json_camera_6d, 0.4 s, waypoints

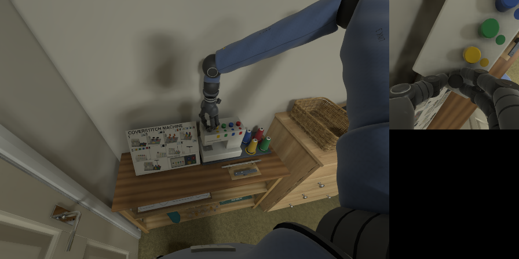R 78 -21 862, 0 70 71, 62 56 -55, 19, tips 0 -22 176, 15 20 178, -15 20 178. Base. Camera 876, 0 -70 -71
{"arm": {"position": [0.078, -0.021, 0.862], "rotation": [0.782, -0.444, 0.438, 0.624, 0.556, -0.549], "gripper": 0.019, "thumb": [0.000, -0.022, 0.176], "index": [0.015, 0.020, 0.178], "middle": [-0.015, 0.020, 0.178]}, "base": [0.000, 0.000, 0.000]}

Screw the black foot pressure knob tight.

{"arm": {"position": [0.079, -0.021, 0.863], "rotation": [0.994, -0.079, 0.078, 0.111, 0.710, -0.695], "gripper": 0.002, "thumb": [0.000, -0.012, 0.173], "index": [0.015, 0.012, 0.175], "middle": [-0.015, 0.011, 0.175]}, "base": [0.000, 0.000, 0.000]}
